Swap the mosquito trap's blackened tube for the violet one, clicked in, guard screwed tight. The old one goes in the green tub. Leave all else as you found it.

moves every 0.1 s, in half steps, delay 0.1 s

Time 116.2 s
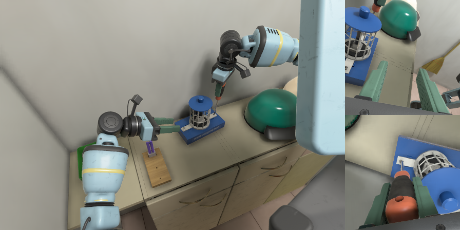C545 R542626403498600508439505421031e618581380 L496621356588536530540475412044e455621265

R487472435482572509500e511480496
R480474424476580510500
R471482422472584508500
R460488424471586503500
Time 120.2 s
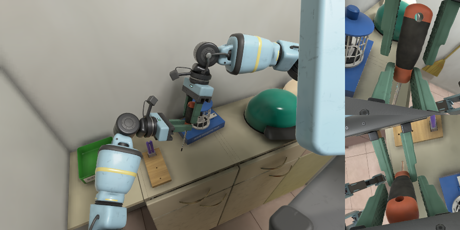C545 R507619360477591465459523588046e596577372 L507624358588535531541475412025e456623266

hold
R505484507
R510466514
R516446523500500502500
R525434533499498504500
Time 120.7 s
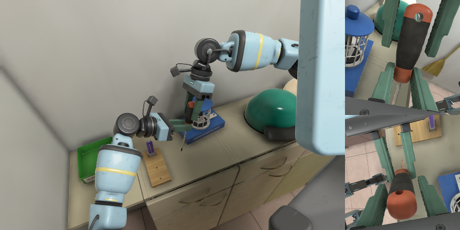C545 R509614362477591465458523588046e598574372 L507624358588535531541475412025e456623266

R532442542500496510500 L498500500496498499500
R537466547499496516534 L494500499486496500500
R542496552498494526500 L485502495465488500500
R547520557498494534500 L475502492443480499500
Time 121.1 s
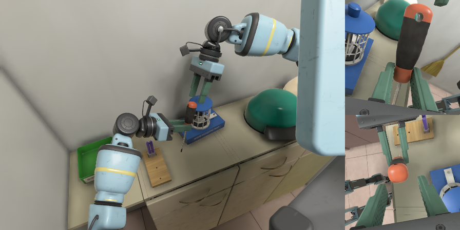C545 R515604370471589464455520587050e604573374 L507624358588537530542471414025e456623266

R551536559499492540500 L469506491429474498500
R551540557501492541500 L465504488423468501500
R541536545503496533500 L464504486420462503500e490446500
R527524531502498523500 L462504485422458503500e491446503
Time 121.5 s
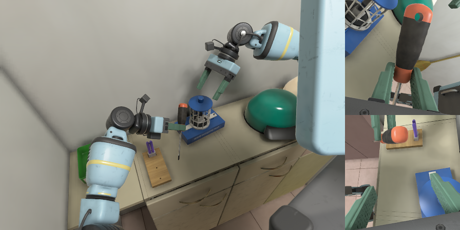C545 R525611382449577461446507584080e625585382 L500626356583551525555435448025e454614266

R512512514502498512500 L462506487426456506500e495452503
R503508505 L462506487428452508500e497456506
L464504488430450508500e499456506
Re502494498 L462506485431446511500
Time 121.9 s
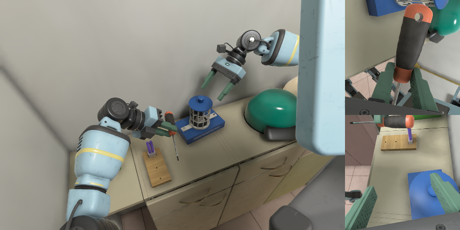C545 R529614387441571461444499583080e633591383 L491627352572568516565427519025e453601267

L458510483433444511500
L453512480437442514500
R500502500 L446524473438438516500
L439528467442436519500
